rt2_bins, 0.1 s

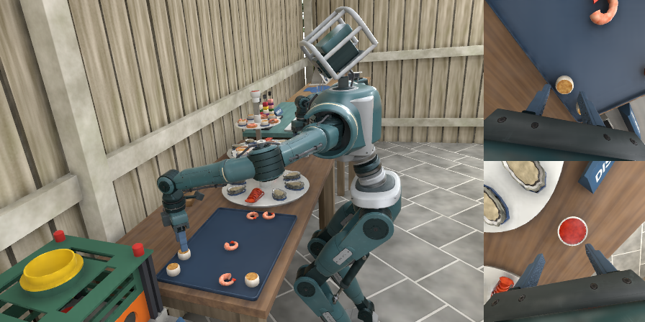R 275 -377 869, 1 2 -100, -70 -71 -2, 78. L 452 540 840, 1 0 -100, -70 71 -1, 53. Base. Camera -142 1332 1446, 39 -85 -35, -92 -37 -10

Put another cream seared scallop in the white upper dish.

0 128 128 128 128 128 128 74 128 128 121 128 128 128 132 128 128 128
